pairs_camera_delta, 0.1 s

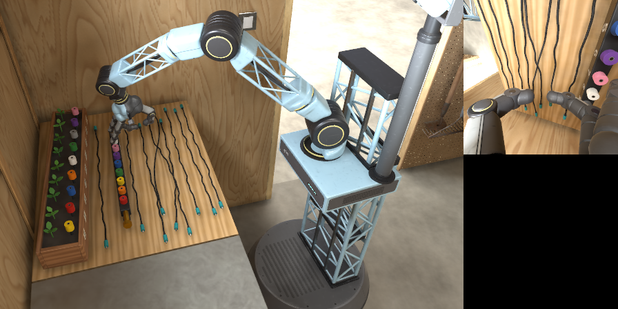R -365 -115 1733, 23 52 83, -93 36 4, 21, tips 0 -23 158, 30 125 157, 0 21 160, -30 125 157. Base. Camera 2073, 2 -75 -66

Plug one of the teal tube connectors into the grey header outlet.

position x=-33 y=-26 z=+37 rotation rx=+0.5 ry=+2.4 rz=+4.9 grip=-1 thumb thumb_x=+0 thumb_y=+0 thumb_z=+0 index index_x=+0 index_y=+0 index_z=+0 middle middle_x=+0 middle_y=+0 middle_z=+0 ring ring_x=+0 ring_y=+0 ring_z=+0 | base forward=+0 left=+0 turn_left=+0.0
